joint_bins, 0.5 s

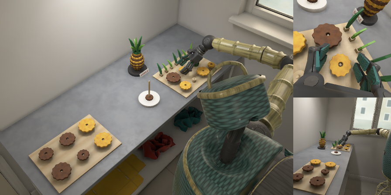R joints 111 82 59 93 -52 -55 -61, 726 -558 838, 35 55 -76, 84 -54 -1, 76. Torso joints 532. Base. Camera -132 499 1997, 51 -45 -73, -66 -75 -1

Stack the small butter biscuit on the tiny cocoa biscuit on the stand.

128 127 127 129 128 130 128 173 128 128 128 128
